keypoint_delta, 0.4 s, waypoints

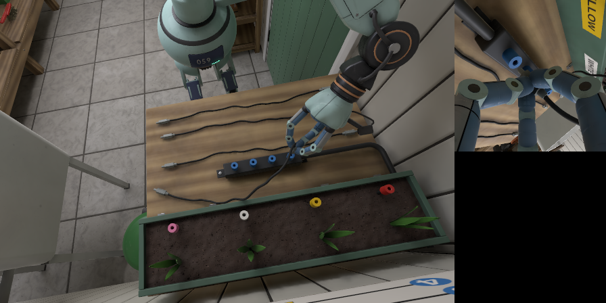R 129 484 216, -48 79 -39, -65 -62 -45, 1, tips 0 -5 141, 11 1 144, -11 2 144. Base. Camera 1353, -7 92 40, 100 8 0

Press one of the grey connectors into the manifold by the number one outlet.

R508517507496495492483476484t500511493i473490480m527489480 B500500500
